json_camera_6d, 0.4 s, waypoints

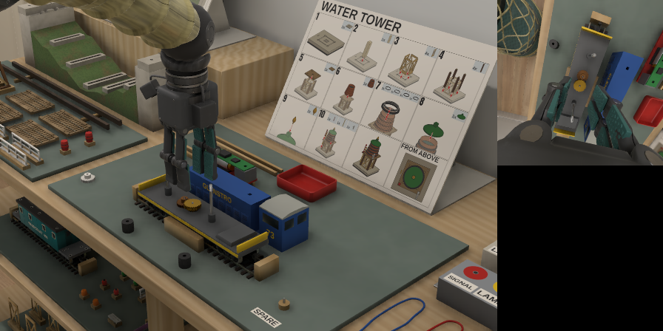R -91 8 1316, 1 88 47, 75 -32 58, 41. Camera 734, -1 -89 -46
{"arm": {"position": [-0.091, 0.008, 1.316], "rotation": [-0.666, -0.344, 0.662, 0.746, -0.319, 0.585], "gripper": 0.041}}

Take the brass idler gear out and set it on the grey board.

{"arm": {"position": [-0.090, 0.037, 1.331], "rotation": [-0.660, -0.345, 0.668, 0.752, -0.309, 0.583], "gripper": 0.041}}
